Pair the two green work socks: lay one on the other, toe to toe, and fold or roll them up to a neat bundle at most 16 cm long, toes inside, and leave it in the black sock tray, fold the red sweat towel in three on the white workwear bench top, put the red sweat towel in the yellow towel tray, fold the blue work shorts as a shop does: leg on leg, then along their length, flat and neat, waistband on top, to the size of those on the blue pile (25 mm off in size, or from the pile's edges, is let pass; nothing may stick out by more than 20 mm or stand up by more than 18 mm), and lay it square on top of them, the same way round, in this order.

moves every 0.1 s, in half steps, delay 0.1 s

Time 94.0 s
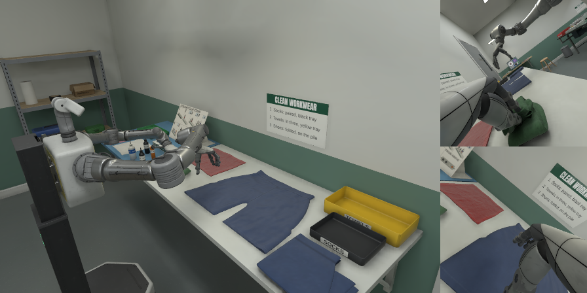C522 R471661584500600501573500569104t509490633i525611635m506613635r488613632e445610479 L416696666527589463447546571000t517459635i526442636m506443637r489449631e305655706

L490502499t503478492
L490502499t503478492
L492500499502500500500t502481493i497509496m500507496r500498500
L494498500t501491497i498503498m501501498r500493500
Lt500500499i499497499m501496498r500489501
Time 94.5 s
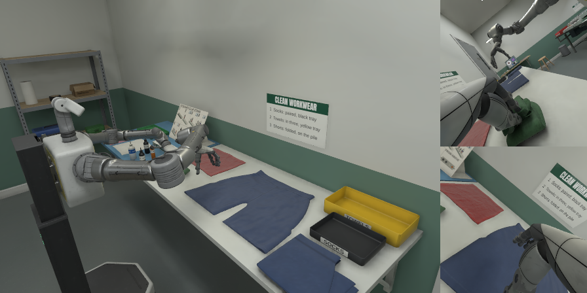C522 R471661584500600501573500569104t509490633i525611635m506613635r488613632e445610479 L414696666526590465447544573000t517459635i525442636m506443637r489447631e304654706

Lt500503499i500496499m500495498r500491500
Li500496499m500495498
Lt500502499
Lt500501500i500499500m500499500r500499500
Lt500502500i500499501m500499501r500497500
Lt499503501i500497501m500497501r500496500
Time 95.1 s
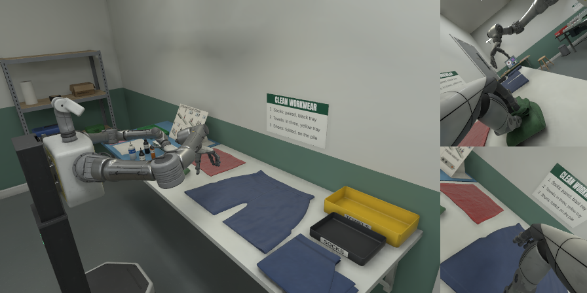C522 R471661584500600501573500569104t509490633i525611635m506613635r488613632e445610479 L414696666526590465447544573010t516462634i525437635m507436635r489437631e303654706

Lt500503500
Li500498500r500498500
Lt500499500i500501500m500501500r500501500
Lt500502500i500498500m500498500r500497500
Lt499503500i500497500m500497500r500496500
hold
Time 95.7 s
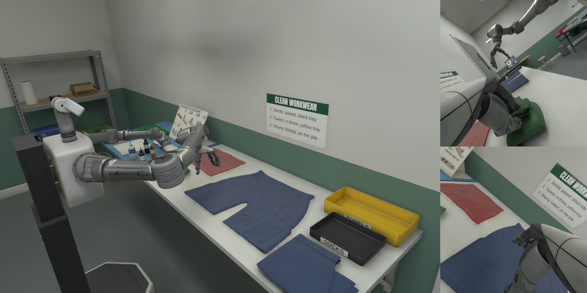C522 R471661584500600501573500569104t509490633i525611635m506613635r488613632e445610479 L414696666526590465447544573016t516465634i525433636m507433635r489433631e303654706

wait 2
Lr500501500
Lt500502500i500497500m500497500r500498500
hold
Lm500498500
Lt500501500
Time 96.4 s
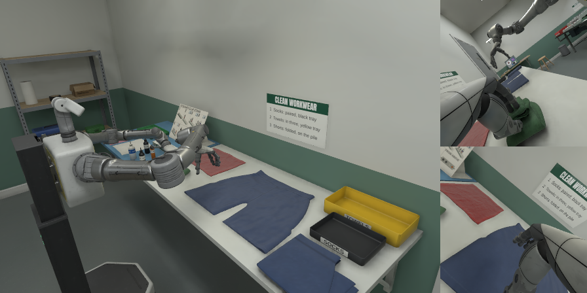C522 R471661584500600501573500569104t509490633i525611635m506613635r488613632e445610479 L414696666526590465447544573026t515470634i525428636m507428636r489428631e303654706

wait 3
L496500502502498502500
L494500504506498504500t500501500r500499500
L489498509512498507500
L485496513515496511500t500501500i500499500m500499500
L481494517517496513500t500501500
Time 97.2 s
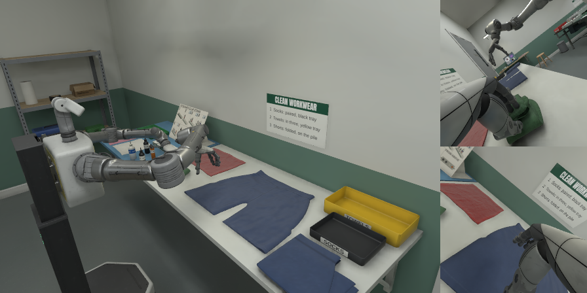C522 R471661584500600500573500569104t509490633i525611635m506613635r488613632e445610479 L412697668522593471443536574027t515471634i525428636m507428636r489427631e303650707

L479496521519494515500
L476494525521494515500t500502500i500499500m500499500r500499500
L476490527523492518500t500501500e499446510
L478488525521490517500t500502500i500498500m500498500r500498500
L480484523517488515500t500501500i500499500m500499500r500499500
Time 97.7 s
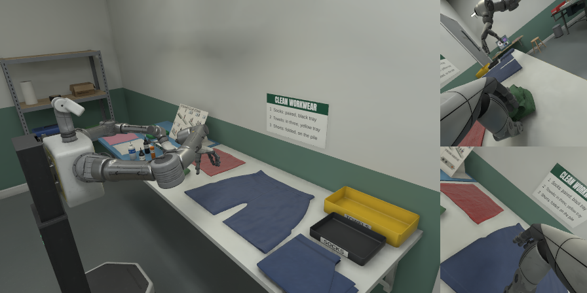C522 R471661584500600500573500569104t509490633i525611635m506613635r488613632e445610479 L407695675509599490435514575030t515472634i525426636m507426636r488426631e302638710

L481480519511486511500t499504500i500496500m500496500r500496500
L481474515509484509500t500501500i500499500m500499500r500499500
L483470511508478507500t499503500i500497500m500496500r500496500
L485466509506476506500t500501500i500500499m500499500r500499500
L486464505504476504500t499504500i500496500m500496500r500496500
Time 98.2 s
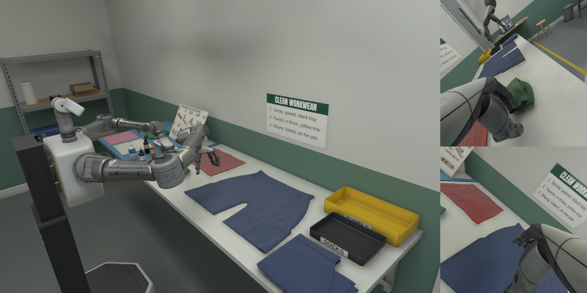C522 R471661584500600501573500569104t509490633i525611635m506613635r488613632e445610479 L402689680502600499422502563037t514476634i525423636m507422636r488422631e297629711

L488466501504478504500t500501500i500499500m499500500r501500500
L490474499502482502500t499503500i500496500m500497500r500497500
L494482500500488500500t499504500i500496500m500496500r500496500
hold
hold
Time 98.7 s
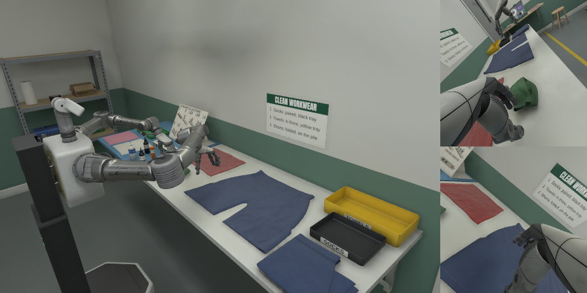C522 R471661584500600501573500569104t509490633i525611635m506613635r488613632e445610479 L401683680500600500415500552047t513480634i525418636m507418636r489417631e294625712

L498498498
hold
R496498500
R491498507 L498496500
R485498517500498500500 L496494502500498500500
R474500536498496500500 L494490506500496500500
R463500552498496500500 L494486506500494500500
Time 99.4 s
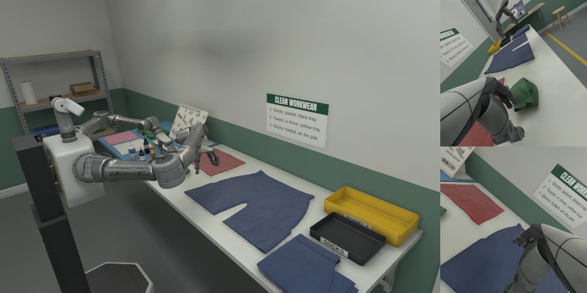C522 R469661586500600500572500569104t509490633i525611635m506613635r488613632e447611482 L400683680500600500414500551048t513481634i525417636m507417636r489417631e294625712

R452502567500494500500 L491482507500490500500
R447504573500494500500 L489480509500488500500
R445508575500494500500 L487476511500486500500
R447508575500494500500 L487474513500486500500
R447510575500494500500 L485474513500484500500
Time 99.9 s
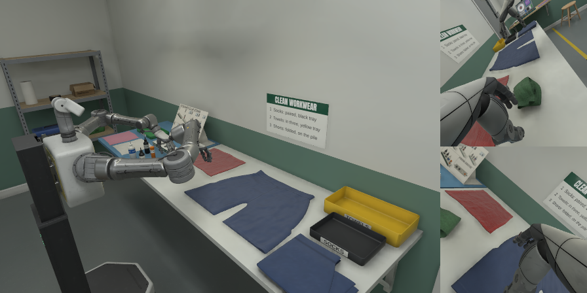C522 R457663604500600500569501573104t509490633i525611635m506613635r488613632e454616501 L398678683500600500410500543048t513481634i525417636m507417636r489417631e290622712

R449514573500494500500 L485474515500482500500
R449514571500492500500 L485472515500480500500
R449516569502492500500 L485472515500480500500e480478499
R452516567502494498500 L485470515500478500500
R452518565500494500500 L485470517500478500500
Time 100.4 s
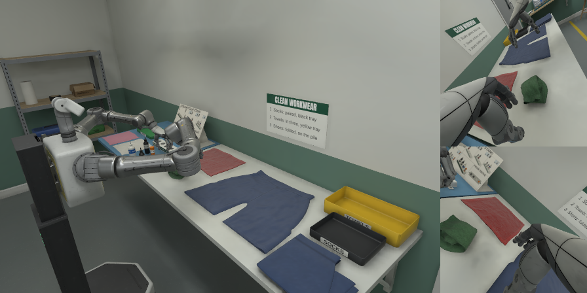C522 R444667623499600500564501577104t509490633i525611635m506613635r488613632e457620523 L395671687500600500404500527048t513481634i525417636m507417636r489417631e284617711

R454518565500494500500 L483470517500476500500
R454520565502492500500 L483470519500476500500
R454524561502492500500 L483468521500474500500
R456528561502494500500 L484466523502472500500
R458534559500494498500 L486464525502470500500
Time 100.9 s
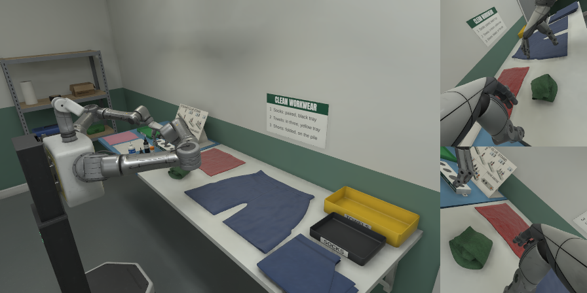C522 R433673640499600499559501580104t509490633i525611635m506613635r488613632e456624543 L391664693500600500400500505048t513481634i525417636m507417636r489417631e278613711

R458540557500492498500 L486464529500468500500
R460544556502492500500 L488462533500464500500
R462546554502494500500 L488462535500462500500
R465544548502494500500 L490464533502464500500
R469540540502494500500 L490468529502468500500
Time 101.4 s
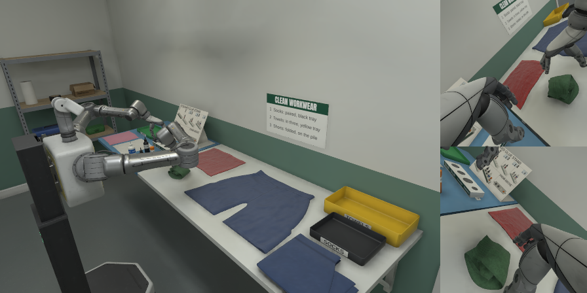C522 R423684655500600499554501584104t509490633i525611635m506613635r488613632e451631559 L388655701500600499403500474048t513481634i525417636m507417636r489417631e275609710

R478528529 L493476520500478500500
R487516515502498500500 L495484512500486500500
R496506506
hold
hold
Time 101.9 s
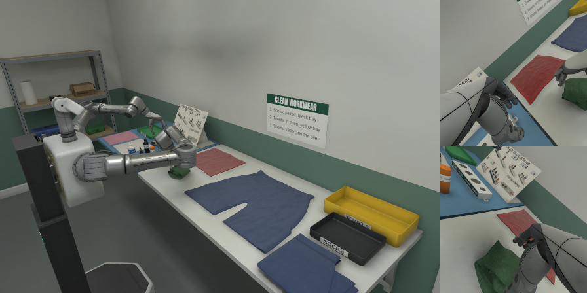C522 R419689661500600499552501585104t509490633i525611635m506613635r488613632e449634563 L386651706500600500408500460048t513481634i525417636m507417636r489417631e274608709

hold
hold
hold
R500498496 L500498496
R500498494 L502498494
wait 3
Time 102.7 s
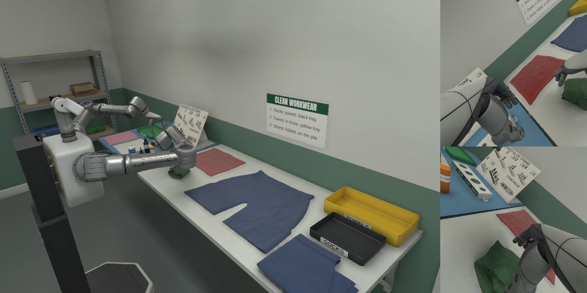C522 R419689661500600500552500585104t509490633i525611635m506613635r488613632e449634563 L387651705500600500408500460048t513481634i525417636m507417636r489417631e275608709

R500502498
R500508500
R500516502502500498500
R502522504
R502526502502500498500
R502528502
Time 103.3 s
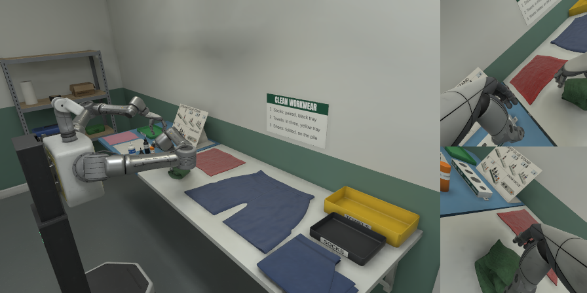C522 R419693662501600500552499585104t509490633i525611635m506613635r488613632e449637563 L387651705500600500408500460048t513481634i525417636m507417636r489417631e275608709

R500528500
R500528498
R500528496
R500526496
R498518498
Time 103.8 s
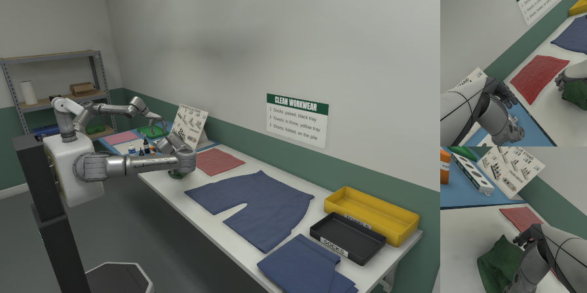C522 R419701662501600501552499585104t509490633i525611635m506613635r488613632e448641563 L387651705500600500408500460048t513481634i525417636m507417636r489417631e275608709

R498510498
R498504498
hold
hold
hold
